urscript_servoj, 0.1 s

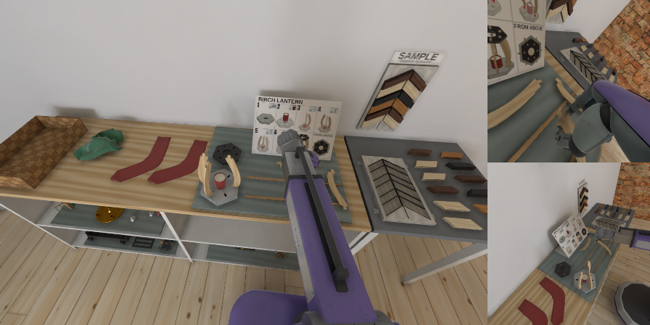R joints -8 86 90 -37 -82 88, 659 -18 131, 2 0 -100, 25 -97 0, 9, tips 15 27 122, 16 68 123, 7 34 78, -9 30 71, -17 31 63. Torso joints 695. Base. Head 7 49. Camera 34 181 852, 65 8 -75, 12 -99 0
servoj([-0.1479, 1.4954, 0.090, -0.6478, -1.4312, 1.5403])
rq_move(230)
set_thumb([0.015, 0.027, 0.122])
set_index([0.016, 0.068, 0.123])
set_middle([0.007, 0.034, 0.078])
set_ring([-0.009, 0.030, 0.071])
set_little([-0.017, 0.031, 0.063])
set_torso([0.695])
set_base([0.000, 0.000, 0.0000])
set_head([0.1176, 0.8499])

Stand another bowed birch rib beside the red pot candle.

servoj([-0.1389, 1.5655, 0.051, -0.6442, -1.4728, 1.4980])
rq_move(255)
set_thumb([0.016, 0.033, 0.120])
set_index([0.016, 0.063, 0.122])
set_middle([0.007, 0.033, 0.078])
set_ring([-0.009, 0.030, 0.070])
set_little([-0.017, 0.031, 0.064])
